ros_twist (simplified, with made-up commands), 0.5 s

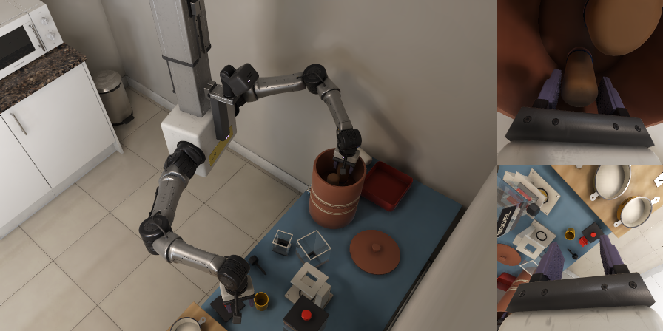R 511 -625 1118, 9 -11 -99, -77 -64 0, 58. L 610 126 986, 0 0 -100, -100 2 0, 56. Base. Camera 816 -1029 2432, -31 54 -78, 89 45 -5

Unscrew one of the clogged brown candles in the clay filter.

right_twist: {linear: {x: 0.000, y: 0.000, z: 0.000}, angular: {x: 0.00, y: 0.00, z: 0.00}}
right_gripper: {position: 0.058}
left_twist: {linear: {x: 0.000, y: 0.000, z: -0.001}, angular: {x: 0.00, y: 0.00, z: -0.42}}
left_gripper: {position: 0.059}
cmd_vel: {linear: {x: 0.000, y: 0.000}, angular: {z: 0.000}}
